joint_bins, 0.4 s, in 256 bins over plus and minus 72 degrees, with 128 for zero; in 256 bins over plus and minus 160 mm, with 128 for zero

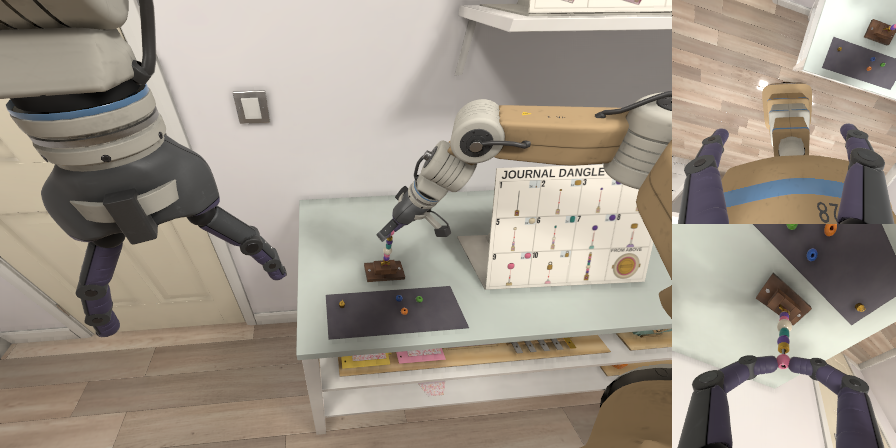R joints 98 54 -105 99 -60 -7 25, 482 -339 144, 36 13 -92, -33 94 0, 10, tips 0 -14 130, 0 12 131. L joints 142 -4 -96 92 -77 51 -81, 284 23 384, 0 0 -100, 0 -100 0, 126, tips 0 75 146, 0 -74 147. Torso joints 551. Base. Camera 95 -36 607, 68 -29 -67, -40 -92 0

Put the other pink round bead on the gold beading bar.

126 127 128 127 130 127 127 20 128 125 129 128 133 130 128 128 128 128 128 128 128 255 128 128 128 128 128 128 128 128 128 128
